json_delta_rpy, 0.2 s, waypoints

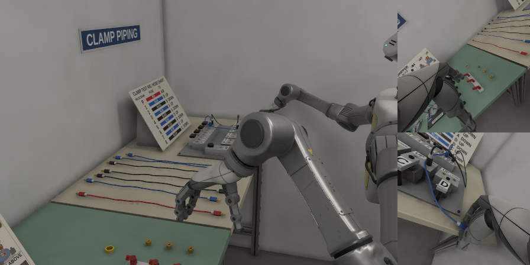R 644 -670 864, 0 0 -100, 100 -5 0, 12, tips 16 31 122, 18 71 124, 7 47 80, -11 44 71. L 403 528 1052, 0 0 -100, -100 0 0, 104, tips 9 10 133, 25 -112 135, 7 -113 135, -11 -113 131. Base. Camera 120 1146 1469, 43 -85 -32, -89 -45 -1

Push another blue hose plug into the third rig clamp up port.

{"right": {"position": {"x": 0.0, "y": -0.1, "z": -0.2}, "grip": 0.05, "thumb": {"thumb_x": 1.0, "thumb_y": 3.9, "thumb_z": 0.0}, "index": {"index_x": 1.0, "index_y": -4.8, "index_z": 0.0}, "middle": {"middle_x": 0.2, "middle_y": 0.1, "middle_z": 0.2}, "ring": {"ring_x": 0.0, "ring_y": 0.0, "ring_z": 0.1}}, "left": {"position": {"x": 0.2, "y": 0.1, "z": -0.1}, "rotation": {"roll": -0.1, "pitch": 0.0, "yaw": 0.0}}, "base": {"forward": -0.1, "left": 0.0, "turn_left": 0.0}}
